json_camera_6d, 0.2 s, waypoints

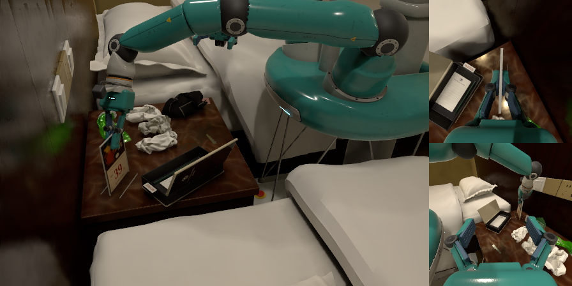R -8 -301 1114, -27 60 -76, -96 -17 21, 96. L -254 0 913, -14 99 8, -96 -15 23, 3. Camera 608, 0 -83 -56
{"right": {"position": [-0.008, -0.301, 1.114], "rotation": [0.001, -0.785, -0.619, -0.964, -0.166, 0.210], "gripper": 0.096}, "left": {"position": [-0.254, 0.000, 0.913], "rotation": [-0.235, 0.043, -0.971, -0.962, -0.151, 0.226], "gripper": 0.003}}

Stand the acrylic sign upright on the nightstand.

{"right": {"position": [-0.008, -0.301, 1.114], "rotation": [0.001, -0.786, -0.619, -0.964, -0.166, 0.209], "gripper": 0.096}, "left": {"position": [-0.254, 0.004, 0.915], "rotation": [-0.235, 0.043, -0.971, -0.962, -0.150, 0.226], "gripper": 0.000}}
